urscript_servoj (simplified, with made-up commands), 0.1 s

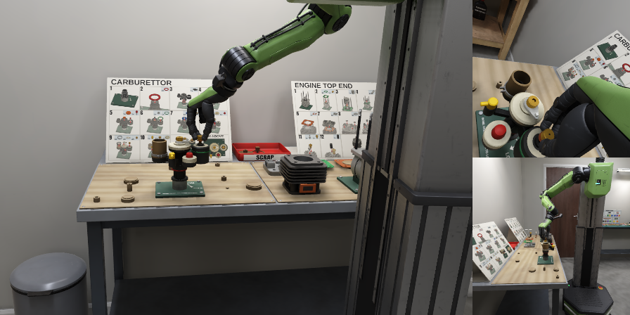R joints -44 57 120 -55 85, 290 -406 155, 1 0 -100, 81 -58 1, 9, tips 15 33 124, 24 58 126, 7 57 125, -10 43 55. Torso joints 857. Base. Camera 220 719 414, -2 -96 -27, -100 1 4
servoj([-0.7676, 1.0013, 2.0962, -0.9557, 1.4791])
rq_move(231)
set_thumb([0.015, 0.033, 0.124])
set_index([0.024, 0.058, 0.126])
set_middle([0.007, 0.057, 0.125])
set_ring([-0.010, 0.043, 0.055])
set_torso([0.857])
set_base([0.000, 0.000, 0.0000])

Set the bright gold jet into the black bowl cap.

servoj([-0.7728, 1.0025, 2.0782, -0.9152, 1.4544])
rq_move(255)
set_thumb([0.017, 0.043, 0.121])
set_index([0.023, 0.052, 0.124])
set_middle([0.006, 0.052, 0.123])
set_ring([-0.011, 0.043, 0.056])
set_base([0.000, 0.000, -0.0001])
